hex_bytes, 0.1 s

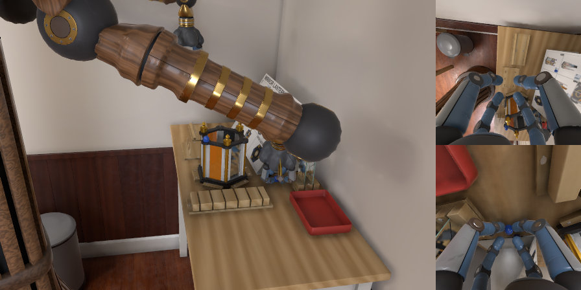R 229 670 1134, 9 90 43, -66 -27 71, 31, tips 0 -24 178, 24 1 178, 0 27 179, -27 0 179. L -113 393 1470, 1 100 0, 49 0 87, 39, tips 0 29 179, 29 0 179, 0 -29 179, -29 0 178. Camera 694, 1 44 90, 100 -3 0

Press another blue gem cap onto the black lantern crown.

8037FF806800800800DF58008207F47E77FF7FA8007F18008138008007FF800800800800800CCD800800800800800800800800800800800800
